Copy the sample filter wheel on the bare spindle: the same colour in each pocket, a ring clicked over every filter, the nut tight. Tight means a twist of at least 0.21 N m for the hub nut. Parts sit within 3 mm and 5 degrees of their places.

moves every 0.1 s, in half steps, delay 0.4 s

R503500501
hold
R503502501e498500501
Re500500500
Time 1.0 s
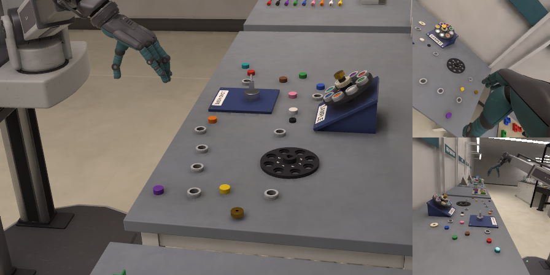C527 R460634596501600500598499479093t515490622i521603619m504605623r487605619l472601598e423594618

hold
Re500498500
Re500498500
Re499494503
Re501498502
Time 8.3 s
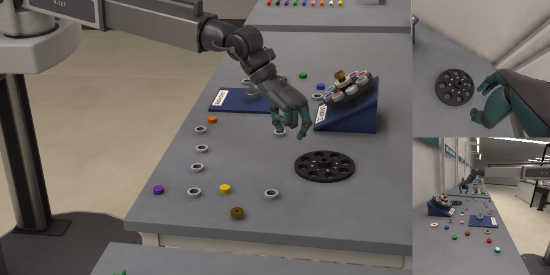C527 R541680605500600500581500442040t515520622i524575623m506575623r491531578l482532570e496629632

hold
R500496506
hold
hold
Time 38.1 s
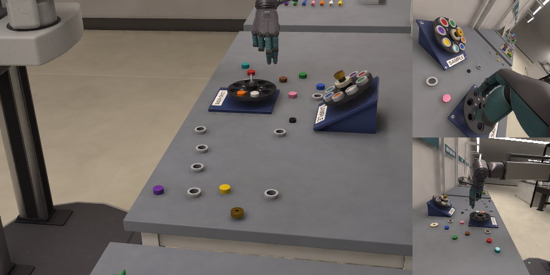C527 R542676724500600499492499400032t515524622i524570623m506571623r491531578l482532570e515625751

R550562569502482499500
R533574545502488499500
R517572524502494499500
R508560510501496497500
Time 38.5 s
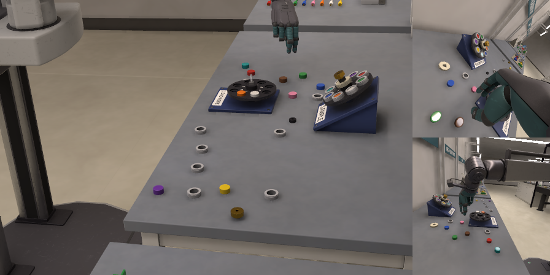C527 R557678745500600500510500401032t515524622i524570623m506571623r491531578l482532570e526627769

R503536501
hold
R499500498
hold
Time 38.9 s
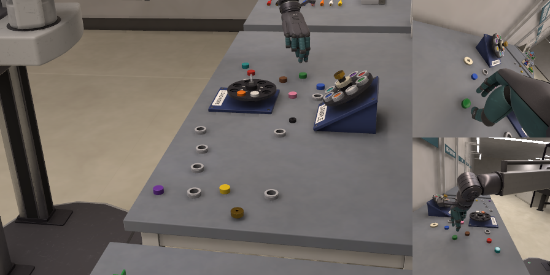C527 R565692757499600500520500402032t515524622i524570623m506571623r491531578l482532570e532639778

R501502497
R504512492
R504522488
R505526490
R502524495
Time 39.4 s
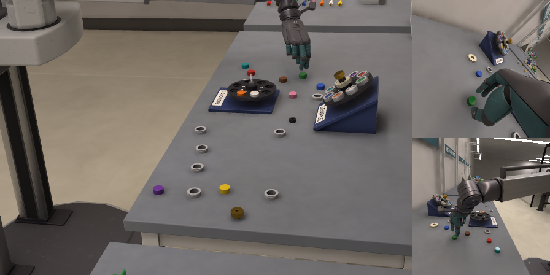C527 R565696757500600500521500402032t515524622i524570623m506571623r491531578l482532570e531643779

R501518497
R499512498
R499506498
hold
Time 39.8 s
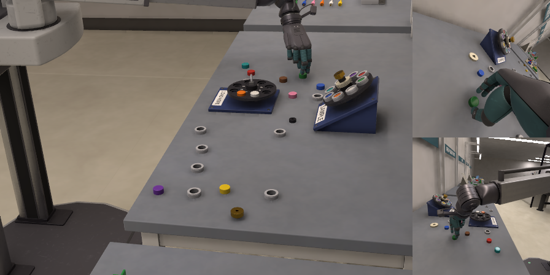C527 R566700756500600500521500402032t515524622i524570623m506571623r491531578l482532570e532646777

hold
R501500497t500503500i500495500m500497500
Rt500506500i500492500m500494500
Ri500491499m500494500
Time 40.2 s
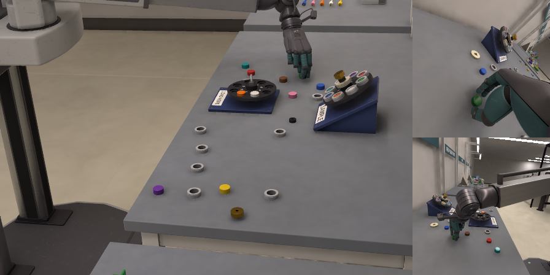C527 R566703755500600500521500402032t515524622i524570623m506571623r491531578l482532570e532649777

R499500498t500506500i500492499m500494500
Rt500505500m500494500
Rt500500499i500501500m500494499
Rt500503499i499499500m500498499
Rt501508498i499497500m500498499r500499497l501500499
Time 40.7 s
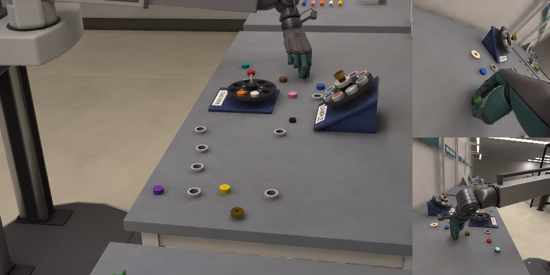C527 R566703755500600500521500402021t515528622i524563623m506566623r491531578l482532570e532649777

R499494498r500499496l501500497
R499470498r500499496l501499496
R497442492t501506498r500499496l501499497
R483424470m500497498r500499496l501500498
